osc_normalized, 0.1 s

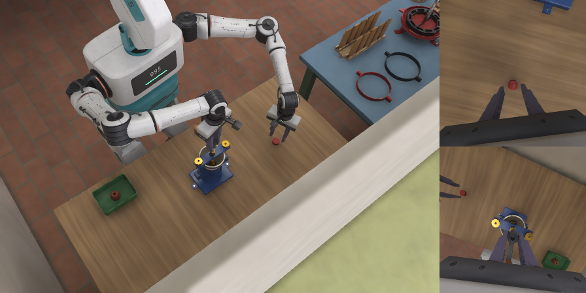R 443 3 273, 0 0 -100, 11 -99 0, 27. L 525 324 60, 0 0 -100, -96 -27 0, 46. Base. Camera 942 -532 1546, -32 37 -87, 70 71 4

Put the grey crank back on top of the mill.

[-0.005, 0.001, -0.019, 0.000, 0.000, 0.000, 1.00, 0.001, 0.004, -0.071, 0.000, 0.000, 0.000, 0.28, 0.000, 0.000, 0.000]
